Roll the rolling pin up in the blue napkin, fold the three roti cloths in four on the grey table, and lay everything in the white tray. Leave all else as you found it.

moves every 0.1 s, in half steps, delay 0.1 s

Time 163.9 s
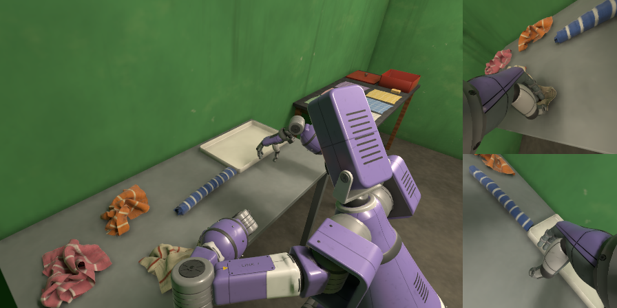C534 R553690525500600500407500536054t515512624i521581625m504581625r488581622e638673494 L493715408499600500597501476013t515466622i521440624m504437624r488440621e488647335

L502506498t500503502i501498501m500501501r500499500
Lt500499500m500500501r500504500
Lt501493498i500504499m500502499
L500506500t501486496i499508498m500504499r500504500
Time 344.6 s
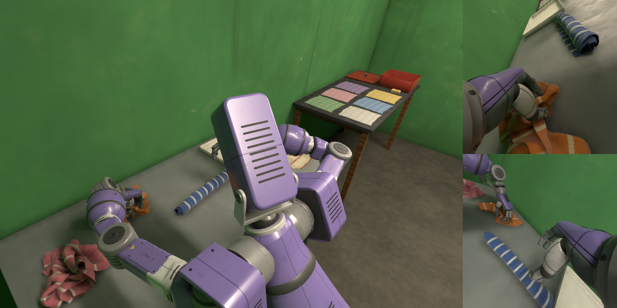C534 R500670487475596507407474527063t515508625i521586626m504586625r488586622e606646466 L411714455501600501465502406029t515475624i521431625m504430625r488433622e435659369

L500502500t500498500i500502500m500503500r500505500
Lt500495500i500505500r500506500
L500506500m500505500
Lt500496500i500505500m500505500r500507499
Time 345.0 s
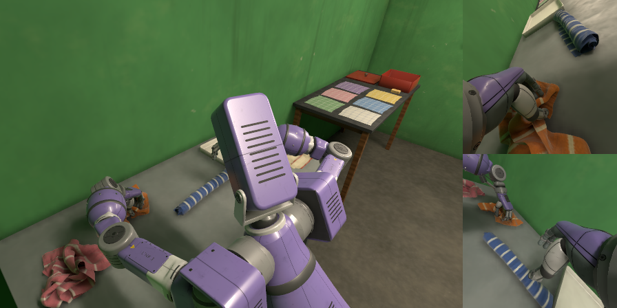C534 R500670487475596507407474527063t515508625i521586626m504586625r488586622e606646466 L411714454500600501465501406029t515475624i521431625m504431625r488434622e435659369

L500508500t500496500i500505500m500505500
Li500505500m500505500r500506500
Lt500495500i500505500m500505500r500505500
L500508502t500495500i500505500m500505500r500505500
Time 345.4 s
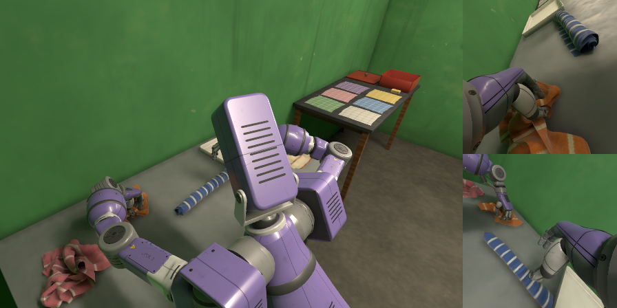C534 R500670487475596507407474527063t515508625i521586626m504586625r488586622e606646466 L411714454500600501465501406022t515473625i521436625m504437625r487440622e435659369

Lt500494500i500505500m500505500r500505500
Lt500493500i500506500m500505500r500505500
Lt500492500i500506500m500505500r500505500
Lt500492499i500506500m500505500r500505500
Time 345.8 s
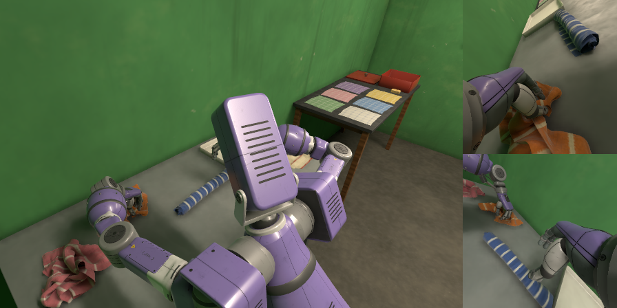C534 R500670487475596507407474527063t515508625i521586626m504586625r488586622e606646466 L411714454500600501465501406013t515471625i521443626m504443625r487447622e435659369

L502508502t500491499i500506500m500505500r500505500
Lt500490499i500507499m500505500r500504500
Li500507498m500506500
L500508500t500491499m500506499
